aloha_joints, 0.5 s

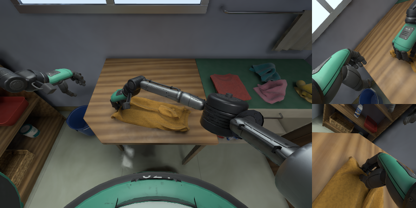R joints 59 -4 -80 52 77 -44 -34, 465 187 799, 0 2 -100, 17 99 2, 2, tips 16 42 122, 22 59 125, 3 59 125, -13 55 121, -28 57 109. L joints 5 88 -21 112 73 -26 10, 475 349 943, 16 -6 -98, -93 33 -18, 44, tips 15 -17 124, 21 -76 125, 4 -77 126, -13 -77 122, -27 -79 110. Torso joints 316. Base. Head 0 52. Camera 99 0 1361, 57 0 -82, 0 -100 0
[0.094, 1.532, -0.373, 1.962, 1.271, -0.458, 0.174, 0.46, 0.015, -0.017, 0.124, 0.021, -0.076, 0.125, 0.004, -0.077, 0.126, -0.013, -0.077, 0.122, -0.027, -0.079, 0.110, 1.023, -0.062, -1.401, 0.912, 1.336, -0.772, -0.599, 0.02, 0.016, 0.042, 0.122, 0.022, 0.059, 0.125, 0.003, 0.059, 0.125, -0.013, 0.055, 0.121, -0.028, 0.057, 0.109, 0.316, 0.000, 0.000, 0.000, 0.002, 0.902]

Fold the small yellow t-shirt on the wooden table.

[0.094, 1.528, -0.373, 1.960, 1.271, -0.460, 0.171, 0.46, 0.015, -0.018, 0.124, 0.021, -0.076, 0.125, 0.004, -0.077, 0.126, -0.013, -0.077, 0.122, -0.027, -0.079, 0.110, 1.087, 0.071, -1.420, 1.145, 1.322, -0.810, -0.464, 0.00, 0.019, 0.069, 0.108, 0.020, 0.041, 0.117, 0.004, 0.050, 0.121, -0.013, 0.054, 0.121, -0.028, 0.056, 0.109, 0.316, 0.000, 0.000, 0.000, 0.005, 0.901]
